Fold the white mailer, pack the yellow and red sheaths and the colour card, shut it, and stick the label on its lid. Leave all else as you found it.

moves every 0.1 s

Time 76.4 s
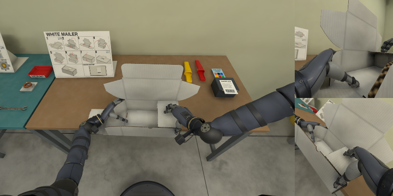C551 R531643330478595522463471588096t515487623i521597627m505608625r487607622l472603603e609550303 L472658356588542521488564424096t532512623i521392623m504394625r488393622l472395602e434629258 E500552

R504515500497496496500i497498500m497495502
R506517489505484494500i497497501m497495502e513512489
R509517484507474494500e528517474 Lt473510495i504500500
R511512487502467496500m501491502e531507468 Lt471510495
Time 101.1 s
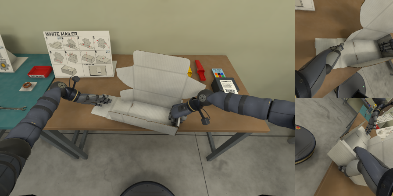C551 R542662338506600501400506502003t519537624i522556625m504553624r488553621l472554609e613576292 L442650350566549443469448420029t555396575i526359600m504347602r486353595l460376584e399603280 E500552

L494504477497498500500l499501500
L495503477496498500500r491504504
L496503477496498500500l499499497e484499477
L497504476497498500500r491505505
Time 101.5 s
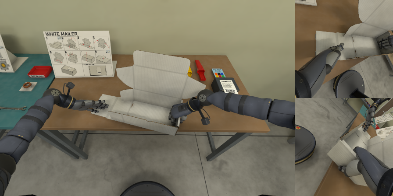C551 R542662338505600501400505502003t519536624i522556625m504553624r488553621l472554609e613576292 L439650340567549445472448419029t555396575i526359600m504347602r484353594l460379588e392604269 E500552

L497504476r491504504l500498497
L498504476496498500500i500500499r490505505
L498504476r490506506
L499504477496498499500
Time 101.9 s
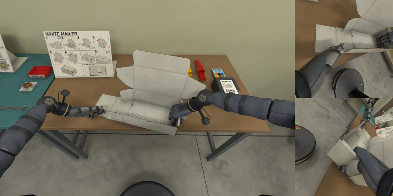C551 R542662338505600501400505502003t519537624i522556625m504553624r488553621l472554609e613576292 L438650330569550447474449418028t555396575i526361602m504347602r483353595l460379588e386603258 E500552

L500505485i501496495r490507507
L500504494r495505505
hold
hold
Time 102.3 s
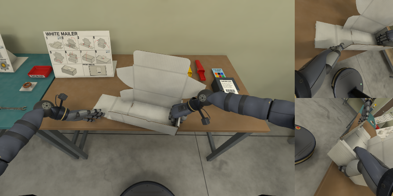C551 R542662338505600501400505502003t519536624i522556625m504553624r488553621l472554609e613576292 L438650327570549448475449418028t555396575i527360601m504347602r481355598l460379588e384602255 E500552

R502513498t498520493i499488496l501499500 L502493504496500501500i500497496
R502512498t498517494i499490496m500499499 L505483512r495503503
Rt497515495i499491497 L509483529496498502500r501500500
R502511499t497513496i499492497m500500499r500501500 L513489543496496504500r505497497
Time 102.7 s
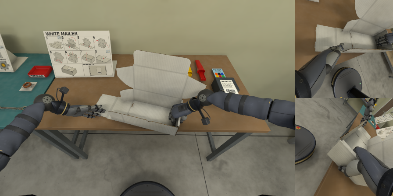C551 R542662338506600501400506502003t519536624i521556625m504553624r488553621l472553609e613576292 L440645333570549447477445419028t555396575i526360601m504347602r477358601l460379588e386602260 E500552

R502510499t497512496m500500501 L515494549497496504500r505497497
Ri499493498 L516498549498496504500
R502509500t497511497 L518500548499495504500
R502508500r500501501 L518501547499495504500
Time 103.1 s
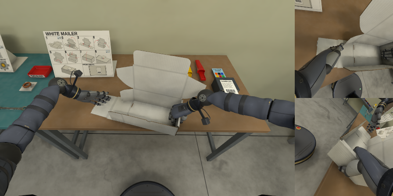C551 R542662337506600500400506501004t519536624i521556626m504554625r488554621l472553609e613576291 L447643353570551450486441420028t555396575i526360601m504347602r482355598l460379588e397602279 E500552

L518503548499495503500
R501507500t497510497i500493498 L518504546499495503500
R501507501 L514509535499496503500
R501506501m500500499r500499500 L509515523
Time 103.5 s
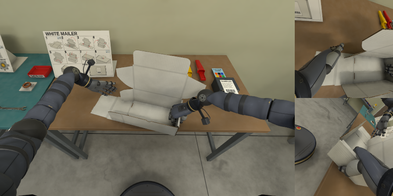C552 R542662337506600500400506501004t519536625i521556626m504554625r488555622l472553609e613576291 L454644370571552453492439421028t555396575i526360601m504347602r482355598l460379588e411597295 E500552

L504518511
R501505501 L501518504501499501500
L500512501
L500508499
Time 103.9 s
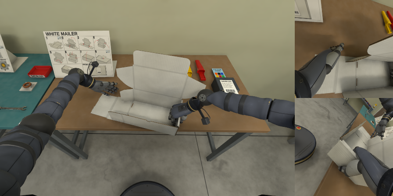C551 R542662338506600500400506501004t519536625i521556626m504554624r488554622l472553609e613576292 L455650375571554455495441420028t555396575i526360601m504347602r486356599l460379588e415596299 E500552

hold
Lr495498498
L500505499
L498505493497500499500r494497497
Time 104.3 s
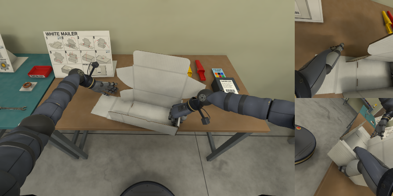C551 R542662338506600500400506501004t519536625i521556626m504554624r488554622l472553609e613576292 L455650375571555456495441419028t555396575i526360601m504347602r487356599l460379588e415597298 E500552

L496505487r493498497
L492505482497499499500r493498497
L490504479497498499500r492499498l500498497
L490504478r492502501
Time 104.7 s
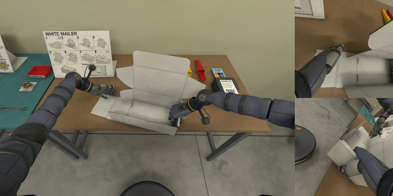C551 R542662338506600500400506501004t519536625i521556626m504554624r488554622l472553609e613576292 L452650368571555457496441419028t555396575i526360601m504347602r487351593l460379587e408601290 E500552

L491504478497498499500r491503503e480505479
L491504478
Rt498510497r500499500 L491504477497498500500r490505506
Ri500494498 L492505477497497500500r490506507
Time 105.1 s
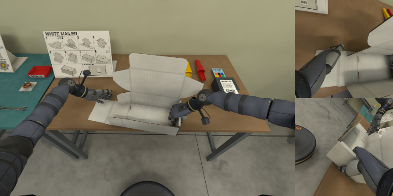C551 R542662338506600500400506501004t518536625i521556626m504554624r488554622l472553609e613576292 L449650361572555458497442419028t555396575i526359601m504347602r485351592l461379588e400603281 E500552

L493505477r489506507
Rt499510497 L494505476496498499500r489505505
L494505476r489506506
L494505476496498499500r489506506
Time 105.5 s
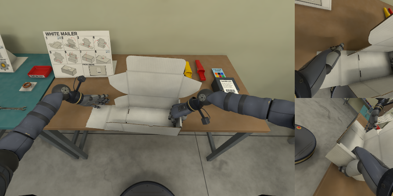C551 R542662338506600501400506501005t518535625i521555626m504555624r488553622l472553609e613576292 L446650351573556461500442418028t555396575i526359601m504347602r484353595l461379588e393604271 E500552

L495505477r489506506
L497505484495498499500r489506506
Lr489506505
Rt501512497i499497499r500498499
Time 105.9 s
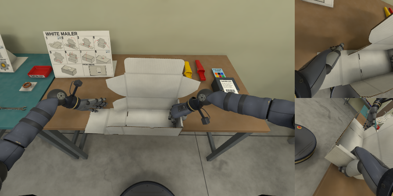C551 R542662338506600501400506500005t518534625i521554626m504555624r488554622l472553609e613576292 L445650346574556463502443418028t555396575i526359601m504347602r483354597l461379588e390603266 E500552

Lr488506505
Rt501509498r500499500 L500505496
R501502500t500503499i500499500m500499500 L501501494r488506505
R502497500499502501500t500499500i501501500m500501500r500501500l500501500 L500494491495500499500
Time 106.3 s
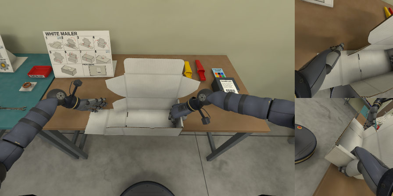C552 R542662337506600500400506500007t518533625i521555626m504555625r488554622l472553609e613576291 L445649344574555462502442419028t555396575i526359601m504347602r478356598l461379587e389603265 E500552

R503488500t500498500i501502500m500502500r500502500l500503500 L498483485496501497500r491506505
R502477500500502502500t500498500i500504500m500504500r500504500l500504500 L495475479498503496500r496503502
R501463498500502503500t500497499i500505500m500505500r500504500l500505500e512482495 L490481468501508493500r504498498
R500454496500501503500t499490499i500513500m500512501r500514499l500515500e514477494 L487493459503512490500r507495496
